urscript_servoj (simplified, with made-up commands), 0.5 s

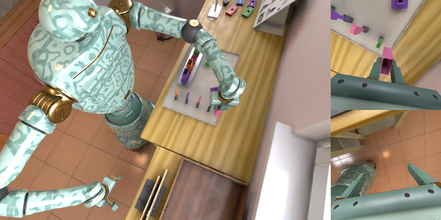R joints 8 95 -37 120 91 -64 51, 310 -451 794, 0 0 -100, 0 -100 0, 110. L joints 93 14 -86 57 118 -107 8, 619 114 919, 0 -1 -100, 93 36 0, 23. Torso joints 290. Base. Camera 575 -253 1696, -22 30 -93, 89 44 -7
right: servoj([0.1476, 1.6503, -0.6529, 2.0872, 1.5826, -1.1212, 0.8881])
right: rq_move(0)
left: servoj([1.6295, 0.2452, -1.5089, 0.9926, 2.0627, -1.8672, 0.1328])
left: rq_move(201)
set_torso([0.290])
set_base([0.000, 0.000, 0.0000])

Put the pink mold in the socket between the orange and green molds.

right: servoj([0.1466, 1.6415, -0.6508, 2.0835, 1.5796, -1.1289, 0.8909])
left: servoj([1.8202, 0.3872, -1.5137, 1.1959, 2.3247, -2.0793, 0.2349])
left: rq_move(208)
set_torso([0.291])
set_base([0.000, 0.000, 0.0001])
